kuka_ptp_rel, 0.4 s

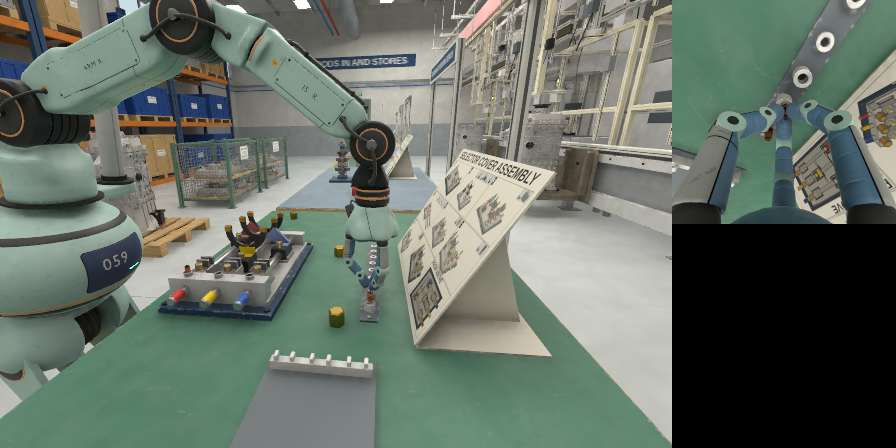R joints 1 58 65 0 51 -2, 631 -18 843, 0 0 -100, 100 1 0, 4, tips 0 -8 146, 10 6 146, -9 5 147. Torso joints 305. Base. Camera 646 -556 1120, -14 95 -29, 99 14 -2

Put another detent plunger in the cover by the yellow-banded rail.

PTP_REL {A1 0.08, A2 -3.44, A3 2.07, A4 0.01, A5 1.38, A6 -0.09}
GRIP(0.0)
